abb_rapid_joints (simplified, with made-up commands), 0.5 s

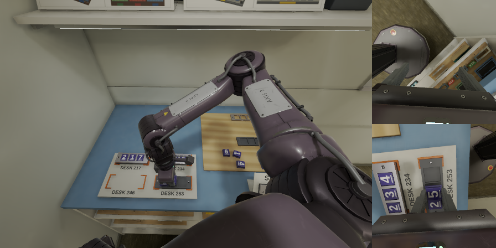R joints 97 34 -118 116 -72 -1 116, 364 -148 56, -9 -8 -99, -81 59 2, 32. L joints -33 9 -20 138 -40 -106 -26, 240 121 30, 7 10 -99, 99 7 7, 110. Torso joints 711. Base. Head -34 46. Camera 120 -46 643, 57 -39 -72, -57 -82 0
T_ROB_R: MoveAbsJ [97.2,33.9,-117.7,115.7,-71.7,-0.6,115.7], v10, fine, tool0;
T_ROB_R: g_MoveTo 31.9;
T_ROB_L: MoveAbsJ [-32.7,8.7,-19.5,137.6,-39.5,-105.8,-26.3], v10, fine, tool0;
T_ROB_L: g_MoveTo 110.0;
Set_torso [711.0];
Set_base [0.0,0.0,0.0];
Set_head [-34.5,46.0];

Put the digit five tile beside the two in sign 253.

T_ROB_R: MoveAbsJ [95.4,33.0,-118.7,113.9,-70.8,-2.0,114.4], v40, fine, tool0;
T_ROB_R: g_MoveTo 21.9;
